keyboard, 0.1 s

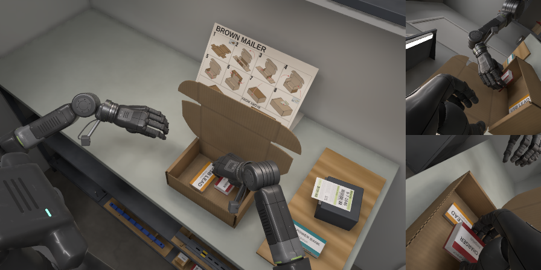R 86 892 518, 15 96 25, -81 -2 58, 45, tips 15 16 124, 21 75 126, 4 76 126, -13 76 122, -27 73 109. L -131 795 613, 62 77 12, -74 54 40, 32, tips 15 -23 124, 21 -70 126, 4 -71 125, -13 -71 121, -27 -73 110. Base. Camera 1832, 1 79 61, 100 -1 0

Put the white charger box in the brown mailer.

R> a1 f14 s1 x14 L> x1
